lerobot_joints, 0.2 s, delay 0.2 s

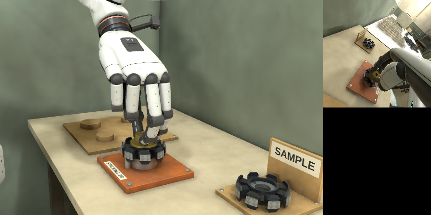R joints -46 12 122 -60 79 112, 438 196 79, 1 0 -100, 39 -92 1, 21, tips 19 45 176, 34 85 177, 8 88 177, -15 61 79, -31 59 72. Torso joints 467. Camera 374 -414 290, 15 95 -26, 99 -15 2
{"j1.pos": -45.5, "j2.pos": 11.9, "j3.pos": 121.9, "j4.pos": -60.1, "j5.pos": 79.4, "j6.pos": 111.5, "grip.pos": 15, "thumb_x.pos": 19.2, "thumb_y.pos": 44.8, "thumb_z.pos": 175.8, "index_x.pos": 34.0, "index_y.pos": 85.2, "index_z.pos": 176.6, "middle_x.pos": 8.1, "middle_y.pos": 88.4, "middle_z.pos": 176.9, "ring_x.pos": -14.7, "ring_y.pos": 60.7, "ring_z.pos": 79.5, "little_x.pos": -31.3, "little_y.pos": 59.4, "little_z.pos": 72.2, "t1.pos": 467.2}

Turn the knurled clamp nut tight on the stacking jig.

{"j1.pos": -43.2, "j2.pos": 18.5, "j3.pos": 114.4, "j4.pos": -55.3, "j5.pos": 89.4, "j6.pos": 117.2, "grip.pos": 4, "thumb_x.pos": 25.1, "thumb_y.pos": 77.8, "thumb_z.pos": 163.7, "index_x.pos": 31.0, "index_y.pos": 72.3, "index_z.pos": 172.6, "middle_x.pos": 8.1, "middle_y.pos": 73.1, "middle_z.pos": 170.9, "ring_x.pos": -14.8, "ring_y.pos": 60.5, "ring_z.pos": 79.6, "little_x.pos": -30.5, "little_y.pos": 59.0, "little_z.pos": 72.2, "t1.pos": 466.1}
